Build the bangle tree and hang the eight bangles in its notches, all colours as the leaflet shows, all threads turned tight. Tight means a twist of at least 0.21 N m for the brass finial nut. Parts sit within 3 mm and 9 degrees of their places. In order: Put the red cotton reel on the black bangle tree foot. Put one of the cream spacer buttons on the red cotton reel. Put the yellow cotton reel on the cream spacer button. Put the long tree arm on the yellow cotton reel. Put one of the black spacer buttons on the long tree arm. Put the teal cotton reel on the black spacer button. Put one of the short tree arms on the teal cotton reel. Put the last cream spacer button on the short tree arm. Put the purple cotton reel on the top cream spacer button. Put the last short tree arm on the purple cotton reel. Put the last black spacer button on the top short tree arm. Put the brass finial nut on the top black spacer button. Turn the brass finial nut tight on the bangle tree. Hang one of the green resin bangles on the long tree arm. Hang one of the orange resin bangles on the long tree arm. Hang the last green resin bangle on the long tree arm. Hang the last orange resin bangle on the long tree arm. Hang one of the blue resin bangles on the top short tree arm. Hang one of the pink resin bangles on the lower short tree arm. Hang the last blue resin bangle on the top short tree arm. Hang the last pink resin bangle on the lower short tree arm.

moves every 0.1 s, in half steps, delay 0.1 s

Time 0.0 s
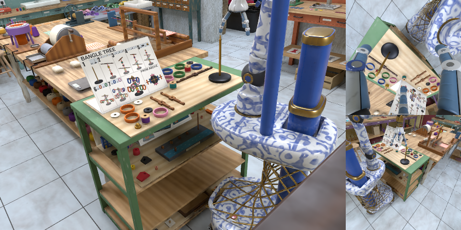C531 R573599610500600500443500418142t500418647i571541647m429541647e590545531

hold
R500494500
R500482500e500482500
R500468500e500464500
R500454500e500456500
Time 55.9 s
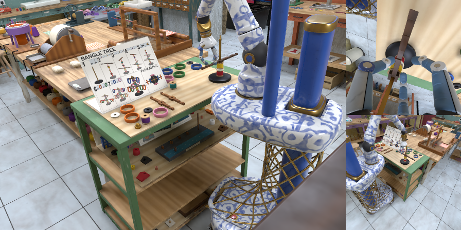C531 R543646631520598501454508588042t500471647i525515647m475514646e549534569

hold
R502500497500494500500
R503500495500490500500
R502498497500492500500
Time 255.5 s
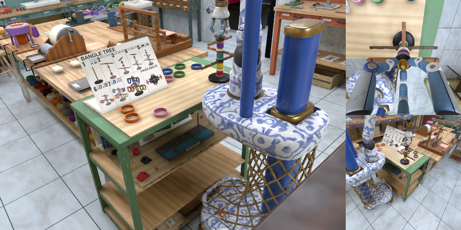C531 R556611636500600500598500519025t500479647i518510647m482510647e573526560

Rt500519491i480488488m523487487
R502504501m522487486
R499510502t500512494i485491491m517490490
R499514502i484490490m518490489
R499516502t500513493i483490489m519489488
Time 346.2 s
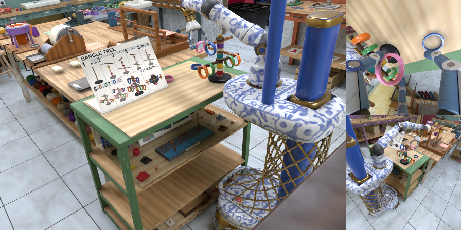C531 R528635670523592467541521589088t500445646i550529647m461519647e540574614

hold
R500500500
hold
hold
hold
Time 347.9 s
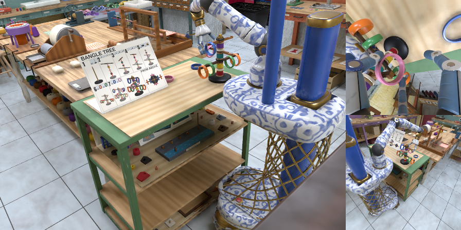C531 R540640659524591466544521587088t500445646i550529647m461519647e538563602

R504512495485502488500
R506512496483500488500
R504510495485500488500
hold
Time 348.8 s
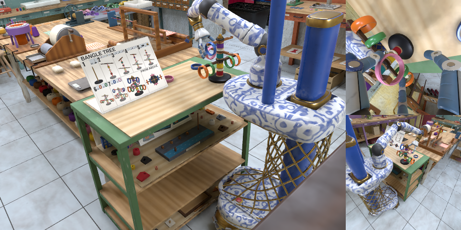C531 R541642657532583455546528584088t500445646i550529647m461519647e537571608

Rt500502500m500501500
Rt500499500m500499500
Rt500497500i501501500m500498500
Rt500497500i502501500m499499500
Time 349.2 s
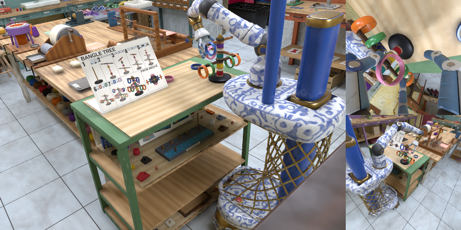C531 R541642657532583455546528584090t500444646i550529647m459521647e537571608

Rt500497500i503502500m498500500
Rt500496500i504502500m497501500
Rt500497500i502501500
Rt500501500i499500500m494505500
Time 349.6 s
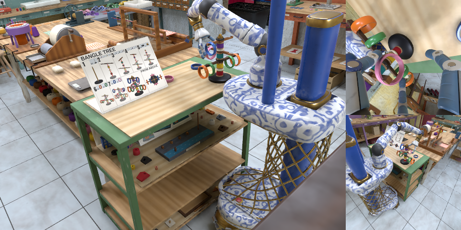C531 R541642657532583455546528584097t500440646i553531647m457521647e537571608

Ri498499500m492507500
R499500504i497498500
R486500521
R472500537504500499500m499502500
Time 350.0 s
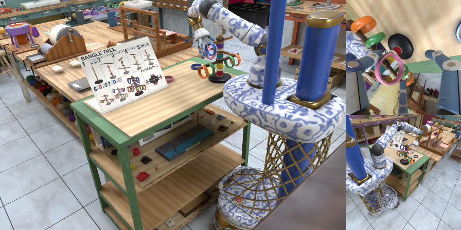C531 R541642658532583455546528584101t500441646i551530647m450528647e537571609

R472500539515506499500
R474498533529512502500
R475498529535514504500
R477498530537514502500
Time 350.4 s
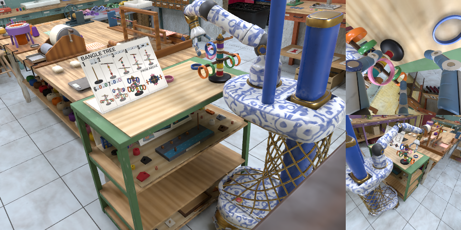C531 R535642666529589466551516584101t500442646i551529647m450529647e538574611

R478498533537516502500
R479496531537516504500
R478498533536516506500e482488462
R478498533536516506500
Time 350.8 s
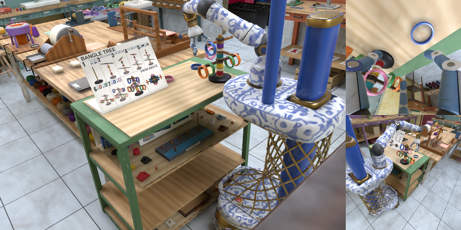C531 R530642674524596487561495579101t500442646i551529647m450529647e535570605

R480498533535516508500
R482498532535514508500
R484500533535514510500
R486504533535516510500
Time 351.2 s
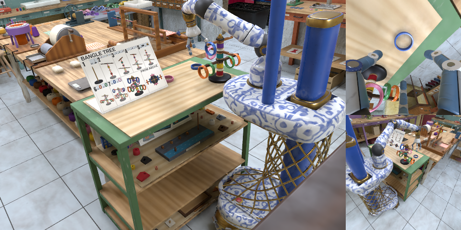C531 R525642682519598510570480568101t500442646i551529647m450529647e531569598

R493512533536516513500
R498520529536516513500
R504528518533514514500
R508536507533514514500
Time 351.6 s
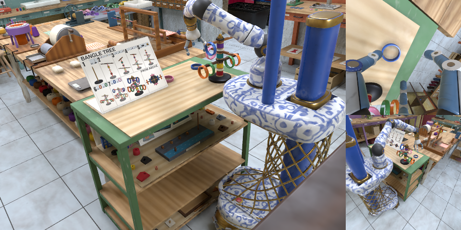C531 R524646689512594532580472553101t500442646i551529647m450529647e528568592

R508540501533514516500
R507542498533514516500
R506542496526512511500
R506536496518508509500e490508486
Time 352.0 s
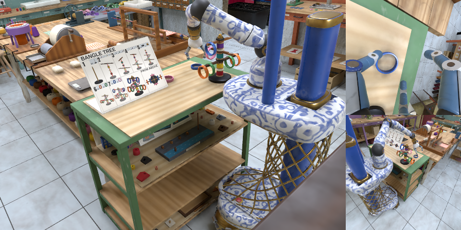C531 R525654690506585552588471537101t500442646i551529647m450529647e525567584

R503522497
R501508498504500501500
hold
R500500500
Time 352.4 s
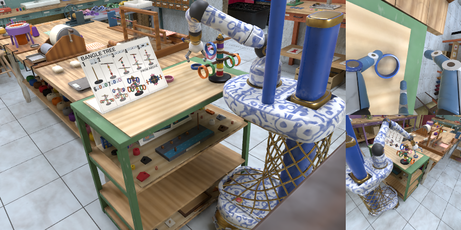C531 R525658690505582557590471534101t500442646i551529647m450529647e524568583

R500502500
R499516497
R497530497
R499536497
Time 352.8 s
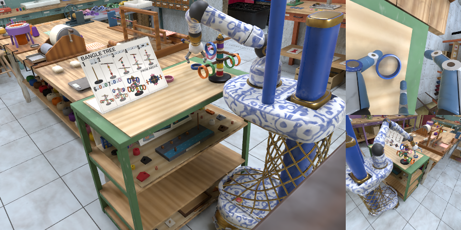C531 R525660690505582557590471534101t500442646i551529647m450529647e524569583

R499536497
R501528498
R500520500
hold
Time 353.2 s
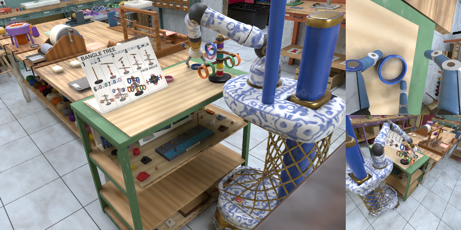C531 R525667690505582557590471534101t500442646i551529647m450529647e523572585

R500502500
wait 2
Rt500512500m506496500
Rm514491499
Rt500509500
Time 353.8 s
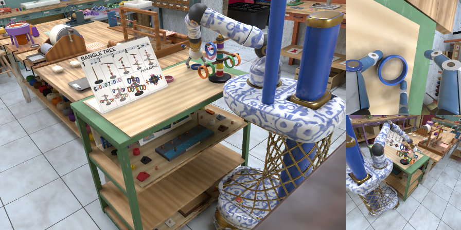C531 R525668690505582557590471534098t500444646i551529647m451529647e523572586

hold
Rt500507500
Rt500512499
Rt500515498
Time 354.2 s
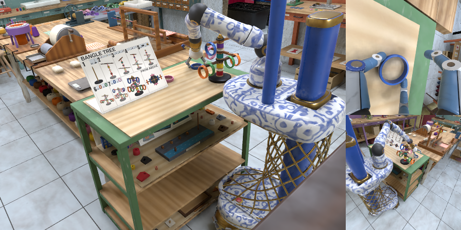C531 R525668690505582557590471534088t500450647i551529647m460525646e523572586

Rt500515498
Rt500513498
Rt500510498
hold
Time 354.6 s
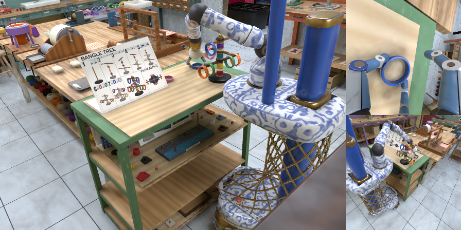C531 R525668690505582557590471534087t500457647i551529647m457530646e523572586

hold
R503476499497502503500
R507454498493504508500
R520442497488504517500
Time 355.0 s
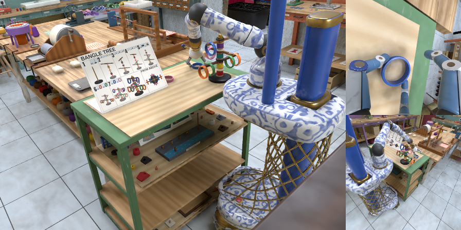C531 R525666690505582557590472534087t500457646i551529647m456530646e524571586

R535438495481506525500
R549440492477508528500
R555446488476510527500
R558450486474510527500e564450524
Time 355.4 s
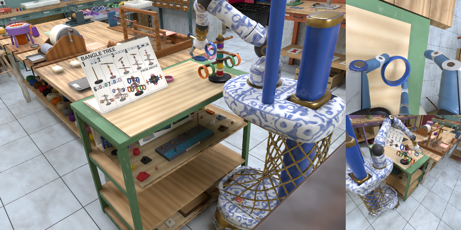C531 R531654688493588546594491532087t500457646i551529647m457530646e536556590

R560454487474508527500
R564456486474510525500
R567458485472510524500
R565462485472508524500
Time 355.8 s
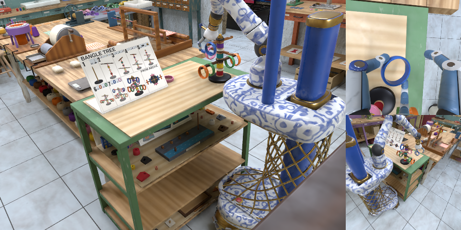C531 R544644684478593531596515524087t500457646i551529647m457530646e549546595

R565464485472508524500
R565464483471510524500
R568466481471510524500
R568466481471508524500
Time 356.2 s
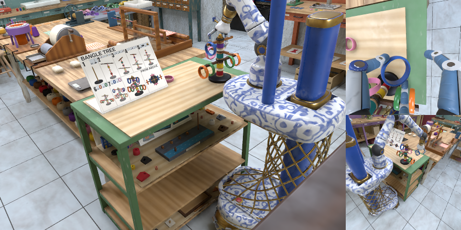C531 R557636680463592514593535512087t500457646i551529647m457530646e561542601

R567468479469508521500
R567470479469508521500e540514542
R567472477469508521500e542518544
R566474474467508520500e544520543
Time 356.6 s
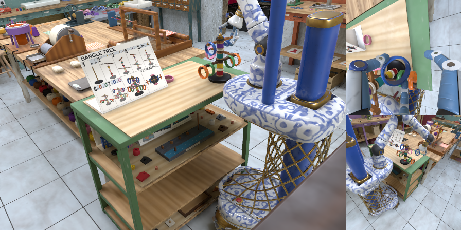C531 R571629675449586498586551497087t500457646i551529647m457530646e571543608

R566476470467506520500
R561480464467506520500
R551486458468506518500
R523500459474504514500
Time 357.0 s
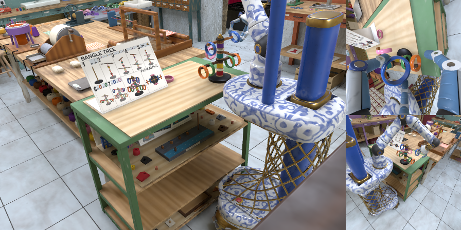C531 R584623667437575483577560480086t500457646i551529647m457530646e581546616

R495510465481502510500
R488510479490502505500
R496504492496500501500e505498498
R501500498
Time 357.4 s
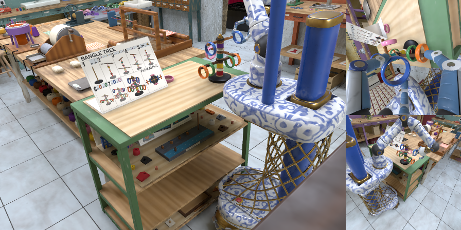C531 R586624660430567475572563469086t500457646i551529647m457530646e583548618

hold
hold
hold
R484500497497496503500
